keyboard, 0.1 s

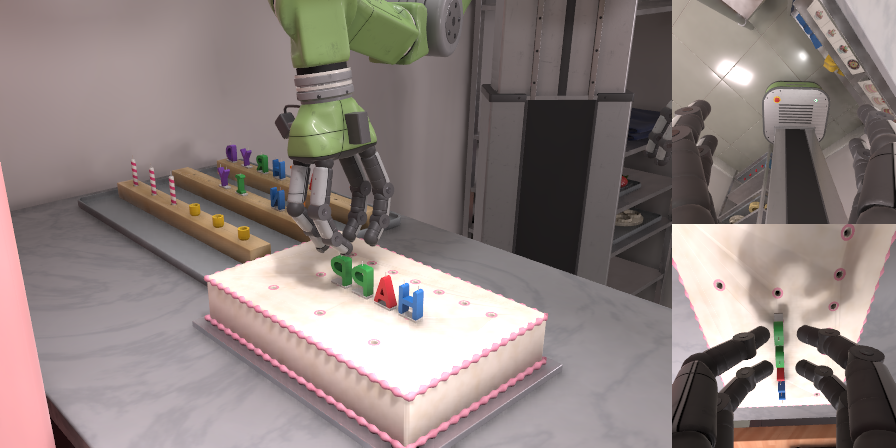R 8 288 706, 13 98 -12, 75 -2 67, 24, tips 18 -20 147, 18 20 147, -18 19 147, -18 -19 147. L 504 255 908, 0 100 0, -100 0 4, 126, tips 18 74 147, 18 -74 147, -18 -74 147, -18 74 147. Base. Camera 414, 0 36 93, 100 1 0

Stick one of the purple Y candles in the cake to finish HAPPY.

R> a6 r1 w22 x1
